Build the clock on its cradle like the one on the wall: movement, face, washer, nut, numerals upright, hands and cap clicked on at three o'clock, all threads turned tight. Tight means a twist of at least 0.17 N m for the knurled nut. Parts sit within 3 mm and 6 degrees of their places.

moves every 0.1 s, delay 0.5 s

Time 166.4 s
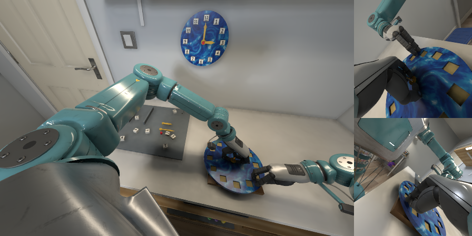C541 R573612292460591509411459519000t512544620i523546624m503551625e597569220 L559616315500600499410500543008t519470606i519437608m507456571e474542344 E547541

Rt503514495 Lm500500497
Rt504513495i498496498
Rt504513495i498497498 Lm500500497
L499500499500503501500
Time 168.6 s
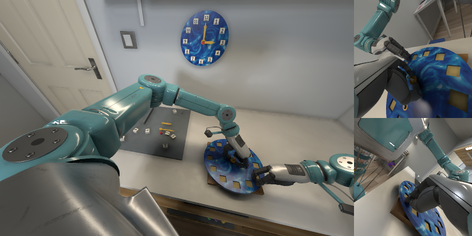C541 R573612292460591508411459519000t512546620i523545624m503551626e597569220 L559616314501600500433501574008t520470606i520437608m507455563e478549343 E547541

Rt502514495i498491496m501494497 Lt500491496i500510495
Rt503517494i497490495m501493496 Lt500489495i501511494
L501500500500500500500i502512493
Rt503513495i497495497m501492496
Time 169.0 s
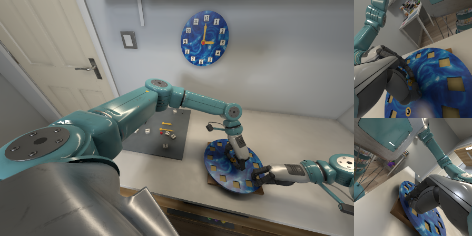C541 R573613292460591508411459519000t512543620i524549625m503551626e597569220 L559617314500600500461500592006t519468606i520440607m507455563e484551340 E547541

Lt499490495i501510494
Rt503512495 Lt499493497i500508496
Ri496495497 Lt499494497i500507496
Rt502509497i497497499m501493497 L501499501500497500500t500498499i500503499
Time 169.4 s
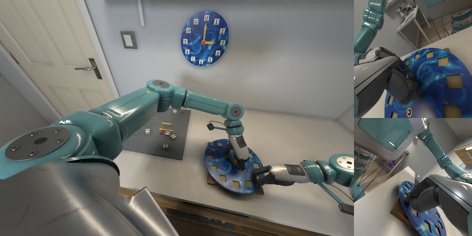C541 R573613292460591508411459519000t513548620i524543623m503552625e597569220 L559617314500600500461500592006t520468606i519439607m506455562e484551340 E547541

Rt501501500i498501500m501495498 L501498501500493500500t500501500i501500500
Rt501494502i500504502m500498500 L501498501501488499500t500502500i501499500
L502499502500482500500t500502500i501499500
Rt501495502 L502499503500473500500t500503500i500498499e483488507
Rt501495501 L501499503501465500500t499505501i499495499m500501502
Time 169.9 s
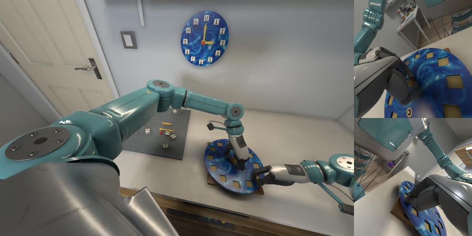C541 R573613292460591508411459519000t513549620i523545624m503552625e597569220 L559616314500600499458500591006t520468606i519439608m506455562e484551340 E547541

Rt500495501i501502501 L500500502500464500500t498505501i498495499m500501506
L499501501499468500500t498502499i498495499
Rm500499500 L499501500500472500500i498498500m500500506e498477501
Ri501503501 L499500500500476500500t499499499i499500500m500500506
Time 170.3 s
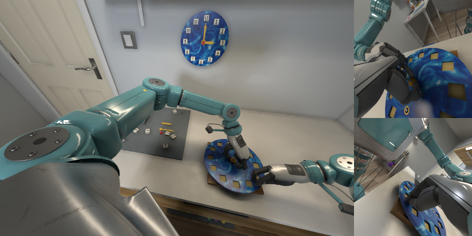C541 R573613292460591509411459519000t512547621i522547625m503552626e597569220 L559616314500600500431499573011t520472607i520436608m507455562e479549343 E547541

L500499500499483500500m500500506
Rt500496501 L500500501499491500500
hold
hold
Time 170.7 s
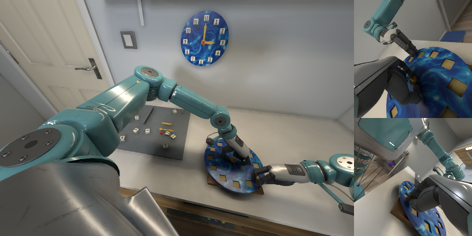C541 R573613292460591509411459519000t512546620i523548625m503551626e597569220 L559616315500600501407499536016t518475606i517431607m507456569e475539344 E547541

hold
hold
Rt501504499i499497499m500497499 L501501500500501500500t500496500i500504500
Rt503512496i498491496m501494497 L501501500500502500500
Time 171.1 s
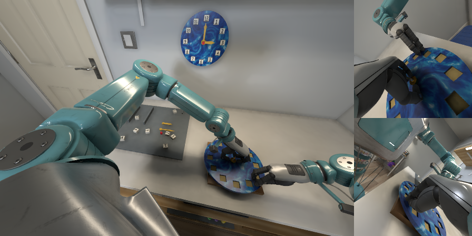C541 R573612292460591509411459519000t512544621i523549625m503551626e597569220 L559616315500600500403500524015t517474606i517432607m507456574e474538344 E547541

Rt503516494i498489494m501493496 L500501500500503500500t500496500i500505500e503496499
Rt503514495 L500501500500505500500t500497500i500505500
Rt503513495i497493497m501492496 L501501500500511500500t500500499i500502499
Ri497496498 L501502500500517500500t500495497i501507496m500500498
Rt503511495 L500501500500516500500t501489495i502511494m500500497
Ri496494497 L500500500500512500500t501488495i502512494
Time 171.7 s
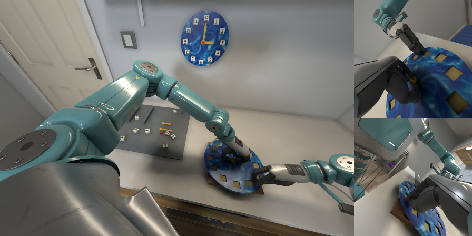C541 R573613292460591509411459519000t513547620i524546624m503551625e597569220 L559616315500600500403500526011t517471606i517434608m507456574e475537344 E547541

Rt502507497i497496498m502494497 Lt501487495i502513494m500500497
Rt501499500i498500500m502496498 L500500500500502500500i502514494m500500497
Rt500492503i499504502m501499500 Lt500487494m500500497
Li503514493m500500497
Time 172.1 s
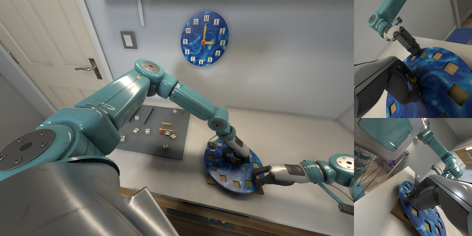C541 R573613292460591508411459519000t514551620i524544623m502551625e597569220 L559617315500600500411500545009t518470606i518436607m507456572e476539344 E547541

Rt500493502i501503501 Lm500500497
hold
Rt499493501 Lm500500497
Ri502503501
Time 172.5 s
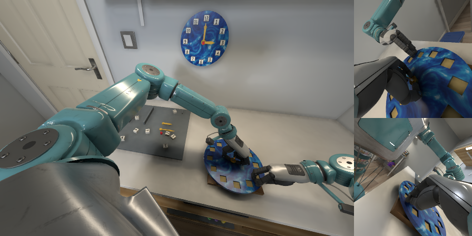C541 R573613292460591509411459519000t513550620i522546624m503551625e597569220 L559616315500600500413500550009t519470606i518436608m507456569e475540344 E547541

L500501500500502500500
Ri502504502 L499501499500510500500m500499498
Rt498493501m500499500 L499501499500517500500
L499501499500517500500
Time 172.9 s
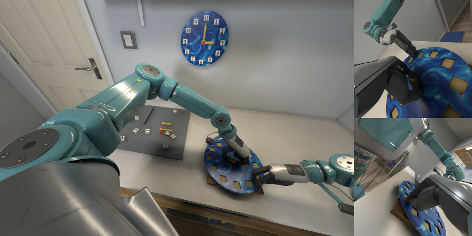C541 R573613292460591509411459519000t513549620i523547624m503551625e597569220 L559616315500600500413500550009t519470606i518436608m507456566e475540344 E547541

Ri502504501 L499501499500513500500
hold
Rt498497501 L499501499
Rt499502500i499498499m501498499 L499501499500501500500
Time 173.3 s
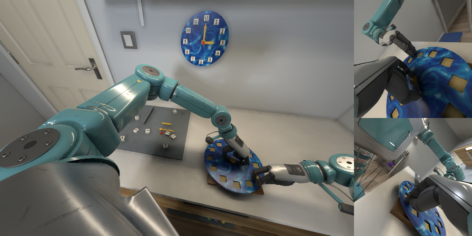C541 R573613292460591509411459519000t513548619i524547625m503551625e597569220 L559616315500600500420500560008t520469606i518436608m507455563e476544344 E547541

Rt501510498i497492498m501495498
Rt503517494i496488495m501492496
Ri497489496
Rt503514495
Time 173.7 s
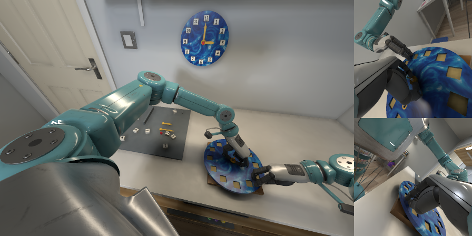C541 R573613292460591509411459519000t512543620i525550625m503551625e597569220 L559616315501600500427501569008t520469606i518436608m507455563e477546344 E547541

Ri497495497
Ri496495497 L499501499500502501500
Rt503512495i496495497 L499501499500510501500
L499501498500518500500t497488495i502515492
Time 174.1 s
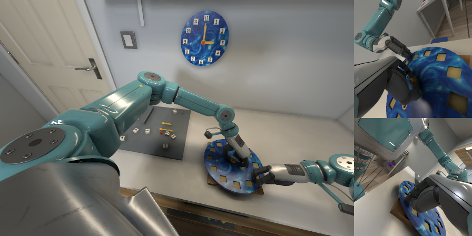C541 R573613292460591508411459519000t513548620i524544623m503551625e597569220 L559616315501600500428501569008t520469606i518436608m507455563e477546344 E547541

Rt502504499i498497499m502494498 L499501498500517500500e510505497
Rt501497501i500502501m501497499 L499501499500513500500
Rt501493502i500504502m501498500
Rt500494501i501503501 L499501499500503500500
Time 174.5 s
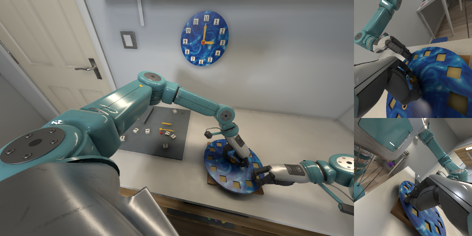C541 R573613292460591508411459519000t513550620i523544623m503551625e597569220 L559616315500600500432500573008t520469606i518436608m507455563e478547343 E547541

Rt500494501
Ri501503501
Rt500495501m500498499
Ri501504501
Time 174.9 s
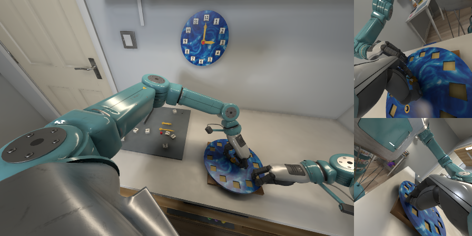C541 R573612292460591508411459519000t513549621i522546624m504552626e597569220 L559616314500600500446500584008t520469606i518436608m507455563e481548342 E547541

Rt499495501i502504501
Rm500499500
R500502500t499494501i502504502 Lt497491496i502512494
R500496500 L499501499500502500500t499497499i501504498
R501488499 Lt500501500i500499500
R504473496500501499500t499502500i499497499m500498499 L499501500500502500500t500502500
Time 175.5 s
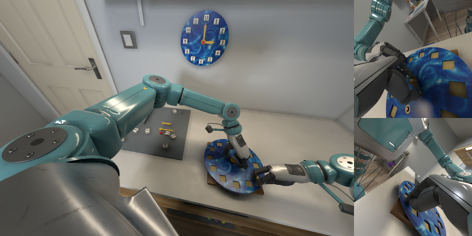C541 R573612292460591508411459519000t513547620i523546624m503552625e597569220 L559616314500600500446500584008t520469606i518436608m507455563e481548342 E547541

R508464492500503497500t500511497i498491497m500495498e516482484 L499501500t500502500i500498500
R515470485499506496500t501517493i497487494m501493496e520482474 Lt500503500i500498500
R522481478498509495500t501513495i497491496m501494497 L500499500t499506501i499494500m500501502
R527489474497511494500t500503498i497500500m501497498 L500489500t498508500i499490499m500501506
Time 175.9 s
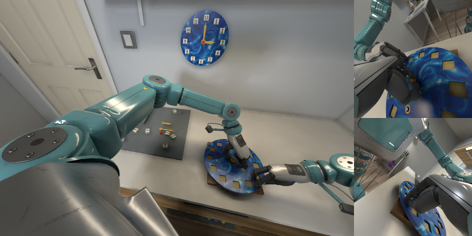C541 R573610292460591508411459519000t512542620i525551626m503551626e598568219 L559616314500600500447500585009t520470606i518436608m507455563e481548342 E547541

R528491473497511493500t499495502i499507503m500499500 L499478501m500502507
R527492473497511493500t499495501 L490470503500502500500t498504500i500496500m500501507
R527493473497511493500 L478469506500504500500m500500506e479482507
R528493473497511493500 L461479512500506500500i500502500e464486509
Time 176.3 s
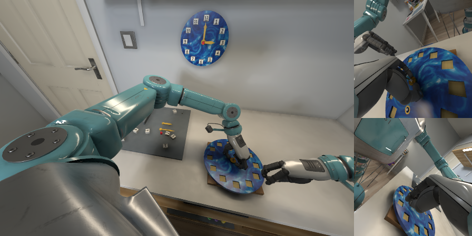C541 R578599287465593510410464525000t512547620i524543623m503551626e606562209 L559616314500600500448500585013t520472606i517434608m507455563e481548342 E547541

R528492473496511493500 L446492517500508500500t499500500e453494508
R528492474496511494500 L437499519500510501500m500500501e446499505
R528493474495511494500i500499500 L434500520500511501500e445500501
R528494473495511494500m501499499 L433501520499511501500e445500497
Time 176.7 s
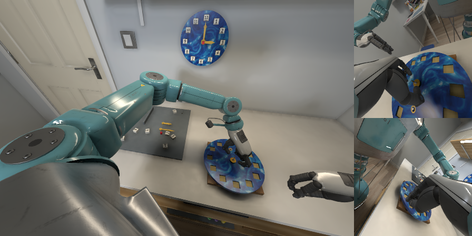C541 R590595276477597511413474542000t511544620i522548625m503551626e611558193 L555606315500600500450500586023t517480606i517425607m507457570e475542344 E547541

R527493474495511494500t499500501 L433501520499511501500e446500493
R525493476495511494500 L433503520500511501500e448501489
R523494479495509495500 L434507520500510501500e452502486
R516496486497506497500i499499500 L441517518500509501500e461502486
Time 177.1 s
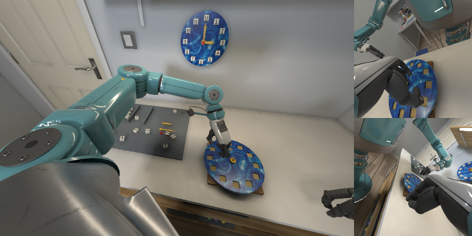C541 R603592264488599508419485557000t512543621i523549625m503551626e613553180 L532603322501600501461500592023t516480607i517427607m507457574e454541346 E547541

R509498492498504499500m500498499 L452526515500508501500
L470523510500506501500
L486515504
L495508501
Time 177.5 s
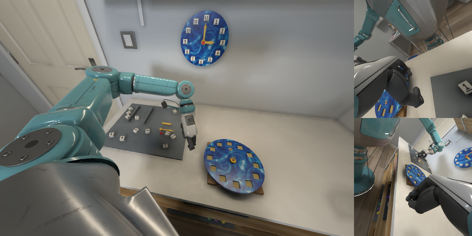C541 R615589253498600502429497570000t511543621i523549625m504551626e613549170 L504603331501600500475500597023t516480607i517427607m507457574e431541342 E547541

hold
hold
hold
hold
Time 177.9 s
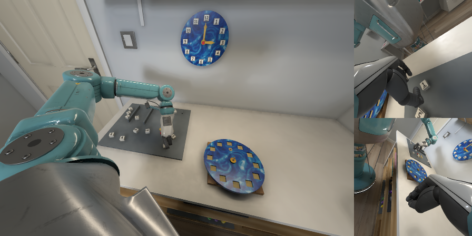C541 R618588250500600500432500573000t511543622i522548625m503551626e613548169 L486612336501600500485500599023t516480607i517427607m507457574e424543339 E547541

L501505500t501495500i501505501
Ri500499500 L501511500
L501515500
L501515500t500497500i500505500
L500512500i500506500
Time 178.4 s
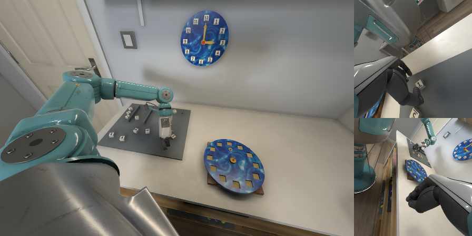C541 R618588250500600500432500573000t511543622i522548625m503551626e613548169 L486613336500600500485500599023t516480607i517427607m507457574e423543339 E547541

L500509500t500498500
Lt501498500i501506500
Lt501497500i501506500
L500500500t501496500i501506500
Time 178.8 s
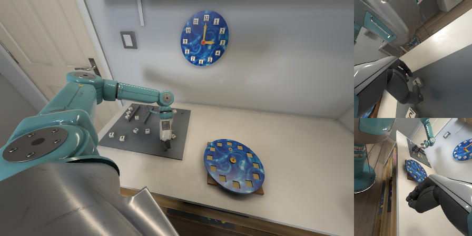C541 R618588250500600500432500573000t511543622i522548625m503551626e613548169 L486619336500600500485500599015t517475607i517432608m507457574e425545339 E547541

L500499500t499499499i500502498
L500495500t500496497i501504496m500500497
L501487500500499500500t500493496i501506495
L506473500500494500500m500500497
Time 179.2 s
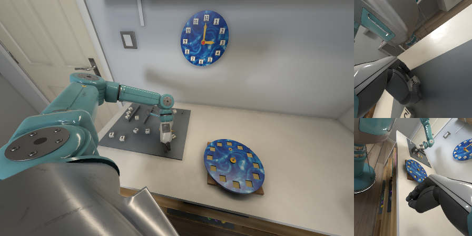C541 R618588250500600500432500573000t511543622i522548625m503551626e613548169 L486621336500600500485500599010t518473607i518439609m507457574e426545340 E547541

L513462500500488500500i501509496m500500497
L525463499500477500500m500500497
L536472498500467500500m500500497
L543485498500461500500
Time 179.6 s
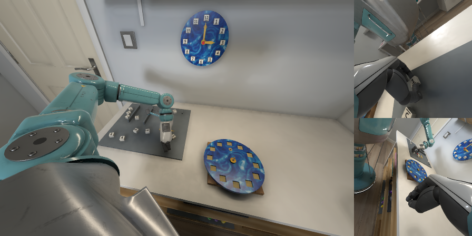C541 R618588250500600500432500573000t511543622i522548625m503551626e613548169 L486618336500600500485500599009t518471606i518438608m507457572e425545339 E547541

L545495499500459500500t500495497m500500497e506497503
L545500499500458499500e509497504
L544500498500459499500e511497505
Rt500499500 L541500498500462499500m500499497e517496507
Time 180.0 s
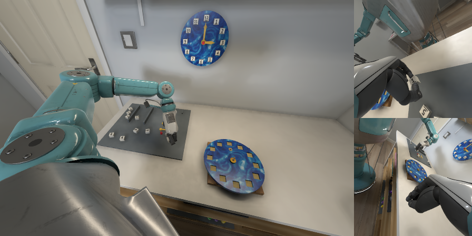C541 R618588250500600500432500573000t511543622i522548625m503551626e613548169 L499603335500600501448499585008t518470606i518438608m507457568e423542338 E547541

L539501498500464499500e520497508
L537501499501466499500
L536500498501467499500e530504509
L537500498501466500500e536514509
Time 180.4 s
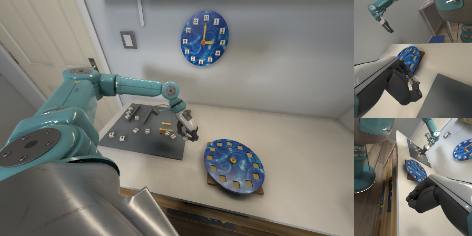C541 R618588250500600500432500573000t511543622i522548625m503551626e613548169 L515603335499600500412499547008t518470607i518438608m507457565e427541340 E547541

L541501499500463500500
L545501499500459499500
L546500498501458499500
L546501498502458499500
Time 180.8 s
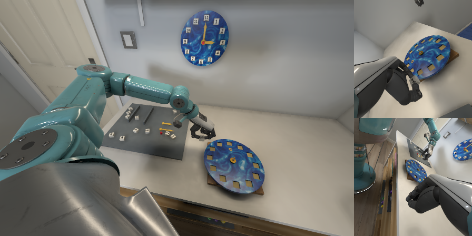C541 R618588250500600500432500573000t511542621i522548625m503551626e613548169 L531602334499600500400499497009t518470607i518438608m507456563e437540344 E547541

L546501499502458500500
Rt499500500 L544504499501459500500e574506477
L539513498501463500500e565505473
L531520498501470500500e552508472
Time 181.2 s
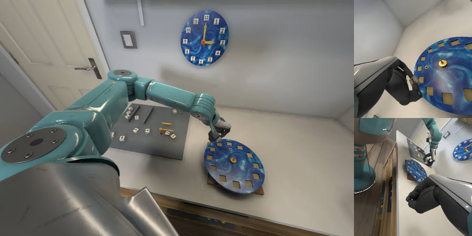C541 R618588250500600500432500573000t511542621i522548625m503551626e613548169 L552602333500600499422499437009t518470607i518438608m507456563e461546346 E547541

L519520499501482500500e532509480
L509514500501492500500
L502508500
L500502500500499500500
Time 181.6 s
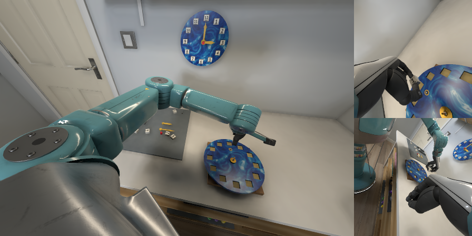C541 R618588250500600500432500573000t511543621i522548625m503551626e613548169 L568605333500600499463499407009t518470607i518438608m507456563e491549338 E547541

L500500500
hold
hold
L500504500501502500500
